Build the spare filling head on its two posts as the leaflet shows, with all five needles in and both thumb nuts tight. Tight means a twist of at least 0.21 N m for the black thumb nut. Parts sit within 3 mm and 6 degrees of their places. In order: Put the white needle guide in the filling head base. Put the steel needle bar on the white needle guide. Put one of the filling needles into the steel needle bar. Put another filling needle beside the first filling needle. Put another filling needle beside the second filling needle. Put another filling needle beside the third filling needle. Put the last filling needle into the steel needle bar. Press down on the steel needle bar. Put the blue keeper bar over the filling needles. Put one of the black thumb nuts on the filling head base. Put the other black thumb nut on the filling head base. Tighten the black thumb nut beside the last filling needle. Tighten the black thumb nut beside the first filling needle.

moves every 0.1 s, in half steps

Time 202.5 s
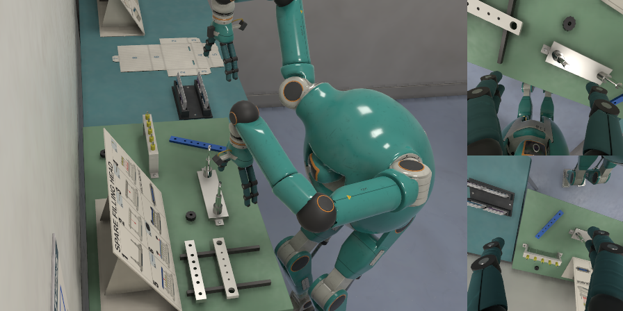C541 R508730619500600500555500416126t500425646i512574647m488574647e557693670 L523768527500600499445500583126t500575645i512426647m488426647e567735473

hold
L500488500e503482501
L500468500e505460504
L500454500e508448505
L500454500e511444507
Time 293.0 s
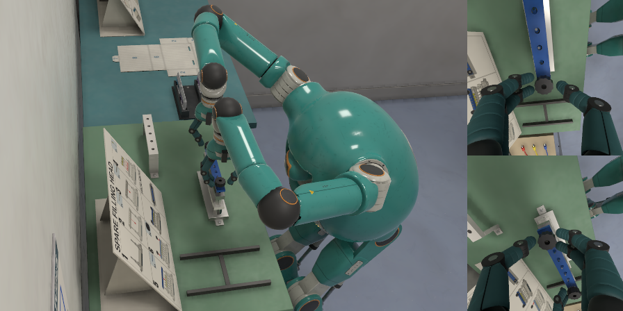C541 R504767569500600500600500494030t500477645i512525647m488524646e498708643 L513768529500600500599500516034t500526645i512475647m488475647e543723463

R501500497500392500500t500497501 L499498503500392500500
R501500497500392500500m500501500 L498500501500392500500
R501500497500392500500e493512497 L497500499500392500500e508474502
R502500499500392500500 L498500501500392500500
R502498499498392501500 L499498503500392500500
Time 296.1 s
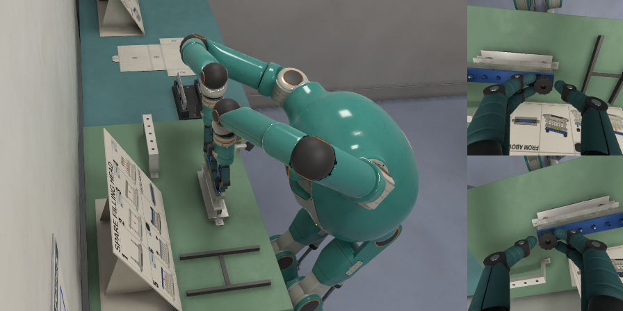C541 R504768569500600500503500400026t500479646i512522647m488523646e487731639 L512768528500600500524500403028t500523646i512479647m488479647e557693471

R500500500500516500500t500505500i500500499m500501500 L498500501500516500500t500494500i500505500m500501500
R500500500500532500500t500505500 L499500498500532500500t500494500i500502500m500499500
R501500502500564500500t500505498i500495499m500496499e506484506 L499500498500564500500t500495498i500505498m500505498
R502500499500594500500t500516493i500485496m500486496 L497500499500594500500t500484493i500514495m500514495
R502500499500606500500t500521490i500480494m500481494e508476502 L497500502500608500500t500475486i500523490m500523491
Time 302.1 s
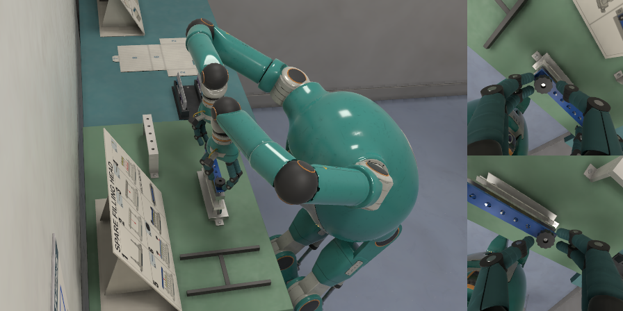C541 R504767568500600500421500561034t500474645i512526647m488525647e491719641 L512768529500600500410500543034t500526645i512475647m488475647e550705466

R501500502498392501500 L502500499500394500500
R500500500498392501500 L501500497500392500500
R501500502500392500500e493516497 L501500497500392500500e513474511
R501500502500392500500 L501500497500392500500
R499500503500392500500 L500500500500392500500
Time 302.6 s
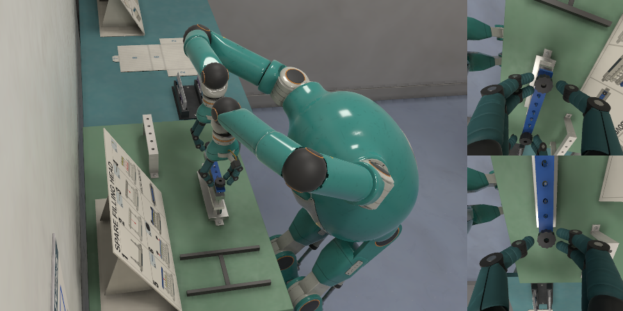C541 R505767569500600500406500466034t500474645i512526647m488525647e489724640 L512768529500600500415500447034t500526645i512475647m488475647e554698468

R498500501501392502500e494518494 L500500500500392500500e506490506
R497500499498392501500 L502500499500394500500
R498500501498392501500 L503500498502394499500e502500499
R498500501500394500500 L502498499500392500500
R498500501501402502500e494516494 L500500500500400500500
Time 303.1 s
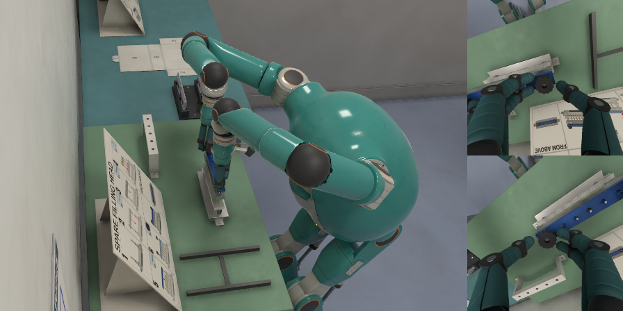C541 R504767569500600500478500402034t500474645i512526647m488525647e488730639 L512768528500600500499500400034t500526645i512475647m488475647e555696469

R500500500500438500500 L500500500500438500500
R500500500500476500500
L500500500500496500500
hold
hold
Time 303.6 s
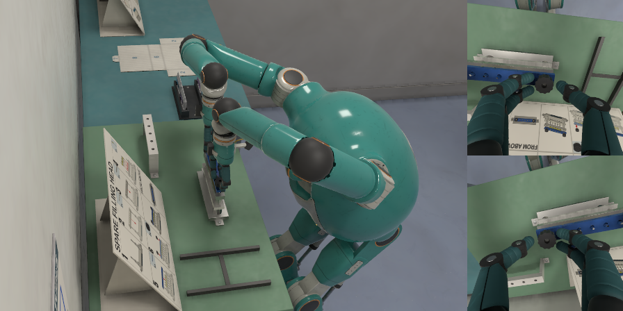C541 R504767569500600500506500400034t500474645i512526647m488525647e487731638 L512768528500600500527500404034t500526645i512475647m488475647e556694471

R501502502t500503500i500495500m500496500 L500502500t500496500i500505500m500504500
R501504502500502500500t500504500m500495500 L501504497500502500500m500505500
R498504501500504500500t500504500i500495500m500495500 L501504497500504500500t500496500i500505500
R500502500500506500500t500504500i500495500m500495500 L500502500500506500500t500496500i500506500m500505500
R501500502500516500500t500504501i500499500m500501500 L500500500500516500500t500496500i500501500m500505500
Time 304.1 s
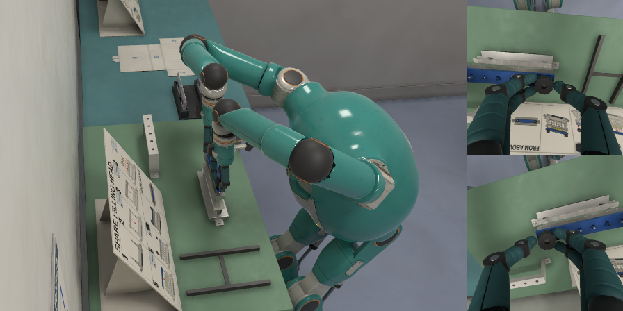C541 R504768569500600500502500400025t500479645i512521647m488521647e487732639 L512769528500600500523500403024t500521645i512480647m488480647e556694470

R501500502500532500500t500504501m500501500 L499500498500532500500t500496500m500499500
R501500502502564499500t500504500 L499500498500564500500t500495498i500506498m500504498
R500500500502594499500t500506500e508476505 L498500501500594500500t500485494i500516494m500513495
R502500499500608500500t500507497i500493498m500493498 L497500502500608500500t500475487i500524490m500522491
R502500499500612500500t500517492i500484494m500485495 L497500502500610500500t500473486i500525489m500524490
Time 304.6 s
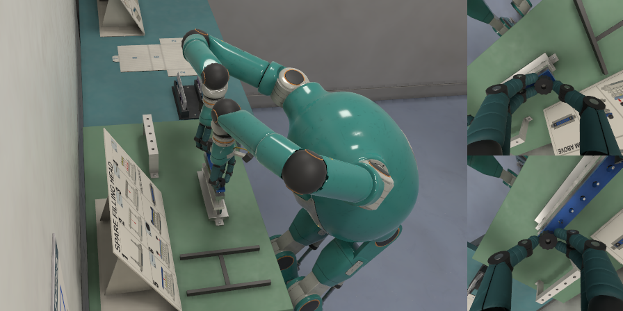C541 R505768569500600500434500425022t500483646i512522647m488522647e488728640 L512769528500600500451500413020t500518645i512482646m488482646e553700467

R501500497500610500500t500527485i500475490m500477491 L497500502500610500500t500473486e488522491
R499500498500610500500t500522489i500479492m500481493 L497498502500612500500
R499498498500612500500t500523488e508478505 L497498502500612500500
R499498498500612500500t500526486i500478491m500480492 L498500504500610500500
R499498498500612500500t500529484i500475490m500478491e508478502 L498498504501610502500
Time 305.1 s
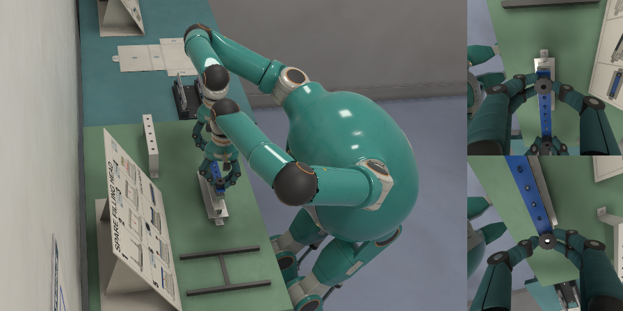C541 R505768568500600500402500518019t500483645i512520646m488520646e490723640 L512769529500600500400500497019t500518644i512482646m488482646e549707465

R497498499500612500500 L499498503501612502500
R497498499500612500500e509480504 L499498503501612502500e491520496
R496498500500612500500i500476490m500479492 L500498504500612500500
R496498500499610498500 L500498504500610500500
R496498500499610498500e509480504 L500498504501610502500
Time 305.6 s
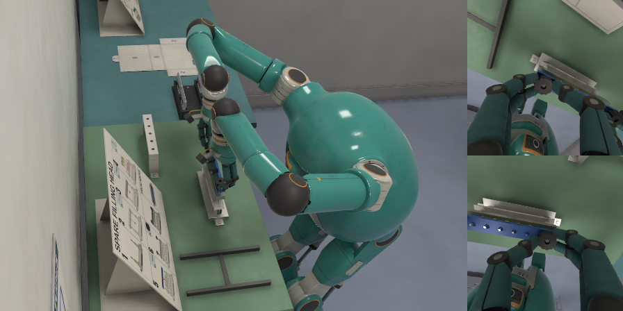C541 R504768567500600500465500594019t500483645i512519646m488520646e492718641 L512769529500600500447500584019t500518644i512482646m488482646e546714464

R495498503502612499500 L502498503501612502500
R495498503502612499500 L502498503501612502500e493518497
R496498505500610500500 L502498503500612500500
R496498505500612500500e511480507 L503498501500612500500
R496498505500612500500 L503498501500610500500
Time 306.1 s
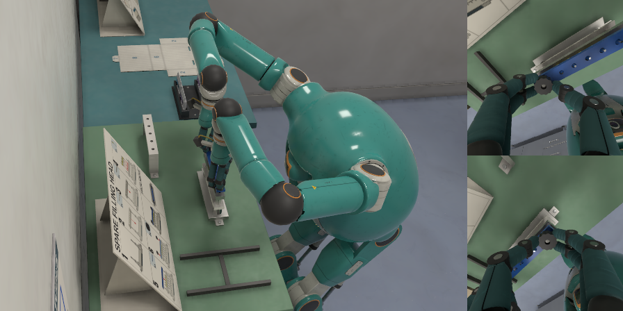C541 R504768567500600500563500578019t500483645i512519646m488520646e494713642 L512769529500600500545500589019t500518644i512482646m488482646e544720463

R499498506502612499500 L503498501500612500500
R499498506500610500500e510482505 L503498501502612499500e493520497
R499498506500612500500 L502498499502612499500
R500498507500612500500 L502498499500610500500
R501498506500612500500e512482504 L502498499500612500500e494518499
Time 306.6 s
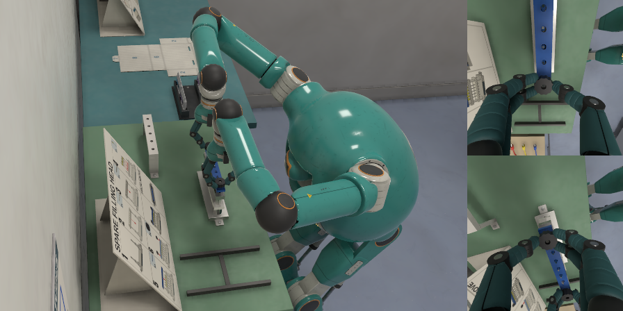C541 R503768568500600500599500485019t500484645i512520646m488520646e496709643 L513769529500600500600500507019t500518644i512482646m488482646e542726462

R501498506502610499500 L502498499500612500500e502498499
R501498506502610499500 L501498497500610500500e503494498
R502498503500612500500 L499498498500612500500
R502498503500604500500 L499498498500604500500
R502498503500564500500 L499498498500564500500
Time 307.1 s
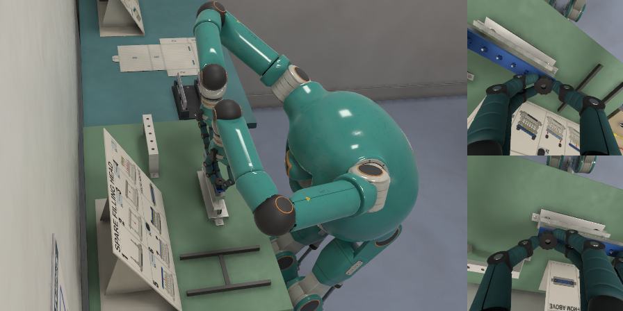C541 R504768569500600500544500410019t500484645i512520647m488520646e499705643 L513769528500600500562500421019t500518644i512482646m488482646e541729462

R501498502500524500500 L500498500500524500500
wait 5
L502496499
hold
hold
Rt500515494i500487496m500488496 Lt500486494i500513496m500512496
R500498500500498500500t500501500i500499500m500499500 L500496500500498500500t500499500i500501500m500501500
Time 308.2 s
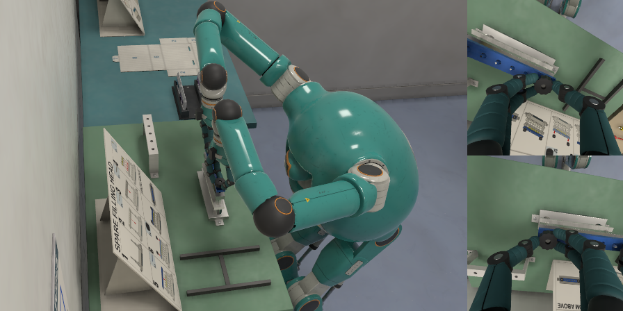C541 R504768569500600500540500408019t500484645i512520647m488520646e499705643 L513769528500600500558500419020t500518644i512482646m488482646e541729462

R500496500500494500500t500498500i500501500m500501500 L500494500500494500500t500501500i500499500m500499500
R500494500500486500500t500497500i500502500m500502500 L501492502500486500500t500503500i500497500m500498500e504484502
R500494500501464502500t500497499i500503499m500503499e501498497 L501494502500464500500t500503499i500497499m500497499
R500496500501442502500t500494500i500504500m500505500 L501496502500442500500t500503499i500497499m500497499
R501498497500418500500t500494500i500504500 L501498502499418498500t500502500
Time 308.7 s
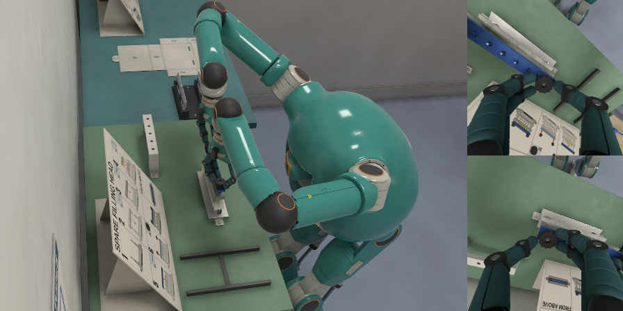C541 R504767569499600500562500422028t500479645i512524647m488524646e499705643 L513768529500600500577500437028t500522644i512478646m488478646e542726462

R499502498500402500500i500501500m500502500 L500500500499402498500i500497500m500498500
R499500498500394500500m500499500e492514498 L498500501500394500500t500502501
R499500498500392500500t500499500 L501500502500392500500m500499501
R501500497500392500500 L501500502500392500500t500502501m500499501e510474501
R501500497500392500500 L499500503500392500500
